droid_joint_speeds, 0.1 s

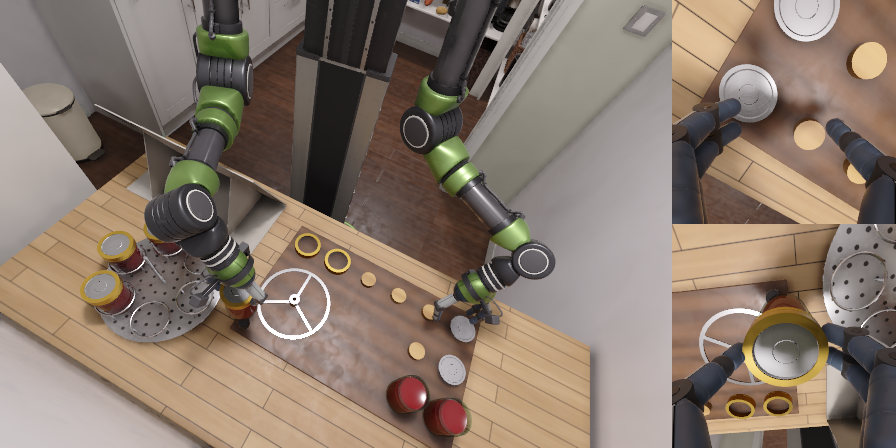R joints -15 6 91 36 -78 116, 501 -43 158, 0 0 -100, -21 -98 0, 63, tips 0 -40 144, 12 40 146, -12 41 146. L joints 52 -3 86 39 -97 52, 368 451 76, 20 7 -98, 32 -95 0, 75, tips 0 47 146, 12 -45 147, -12 -46 147. Torso joints 807. Base. Camera 703 122 800, -56 -2 -83, -26 95 15

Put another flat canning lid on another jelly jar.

[0.56, 0.20, -0.27, 0.14, -0.32, -0.55, 0.61, 0.000, 0.000, 0.000, 0.000, 0.000, 0.000, 0.000, 0.000, 0.000, 0.03, 0.33, -0.41, -0.07, -0.06, 0.31, 0.41, 0.000, 0.000, 0.000, 0.000, 0.000, 0.000, 0.000, 0.000, 0.000, 0.000, 0.000, 0.000, 0.00]
